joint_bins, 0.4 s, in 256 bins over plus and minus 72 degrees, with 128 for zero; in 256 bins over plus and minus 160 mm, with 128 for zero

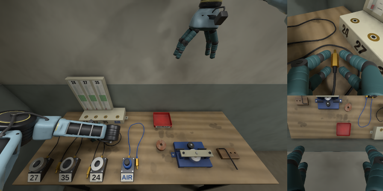R joints 140 14 -132 43 -39 110 109, 532 -204 457, 0 0 -100, 0 100 0, 112, tips 19 -66 131, 19 66 131, -19 66 131, -19 -66 131. L joints 82 40 -120 113 -141 107 58, 440 304 27, 35 73 -58, 90 -43 0, 14, tips 19 15 131, 19 -15 131, -19 -16 131, -19 16 131. Torso joints 723. Base. Camera 138 -1 581, 75 -1 -66, -1 -100 0

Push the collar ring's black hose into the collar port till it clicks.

128 128 128 128 128 128 128 255 128 128 128 128 128 128 128 128 128 128 128 128 128 128 128 128 128 128 128 6 128 123 128 128 133 128 128 133 128 128 124 129 128 128 128 128
